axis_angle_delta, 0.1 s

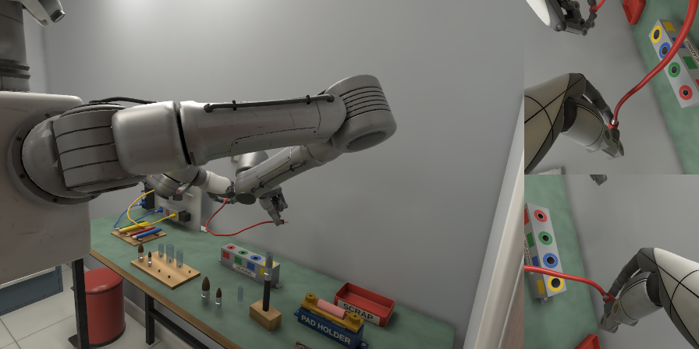R 632 -182 229, 24 -40 -88, 84 54 -1, 2, tips 18 38 121, 19 62 124, 7 49 67, -11 47 60. L 660 66 229, 69 33 -65, -44 90 -2, 3, tips 17 -36 122, 19 -62 123, 7 -49 67, -11 -47 60. Base. Camera -106 -650 567, 79 58 -22, 60 -79 6

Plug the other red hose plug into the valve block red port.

right position: -0.4 0.6 0.2; rotation: 0.11 0.07 0.99 9.1; gripper: 0.0; thumb: 0.1 2.5 -1.1; index: 0.6 -2.6 -1.8; middle: 0.0 0.0 0.0; ring: 0.0 0.0 0.0
left position: -0.8 -0.9 0.2; rotation: 0.10 0.02 -0.99 5.0; gripper: 0.0; thumb: 0.2 -1.3 -0.6; index: 0.1 0.9 -0.4; middle: 0.0 0.0 0.0; ring: 0.0 0.0 0.0
base: 0.0 0.0 0.0
